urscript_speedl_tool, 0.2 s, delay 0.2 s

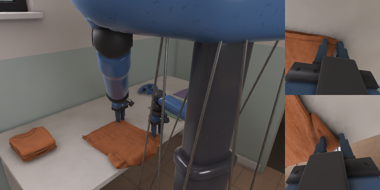R 94 660 983, 0 100 0, 82 0 57, 36. L -128 669 1147, 0 100 -1, 68 1 73, 27. Base. Camera 1484, 1 40 92, 100 -2 0

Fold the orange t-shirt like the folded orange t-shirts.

speedl(in_tool([-0.001, 0.000, 0.010, 0.01, -0.02, 0.00]), a=5) # right
rq_move(169) # right
speedl(in_tool([0.000, 0.000, 0.004, 0.00, 0.00, 0.00]), a=5) # left
rq_move(189) # left
set_base([0.000, 0.000, 0.00])
